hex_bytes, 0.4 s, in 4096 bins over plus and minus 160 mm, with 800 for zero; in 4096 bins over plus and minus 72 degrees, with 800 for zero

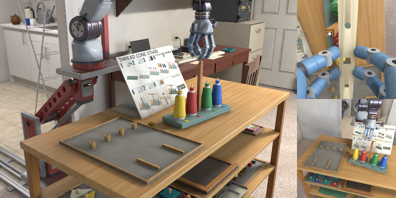R 217 269 1371, 0 100 0, 66 0 -75, 18, tips 18 -16 145, 18 18 145, -18 17 146, -18 -17 146. Base. Camera 564, 0 32 95, 100 0 0

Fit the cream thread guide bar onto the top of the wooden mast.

8B376F8107D57DA7D6FA0800800800800800800800800800800800800800800800
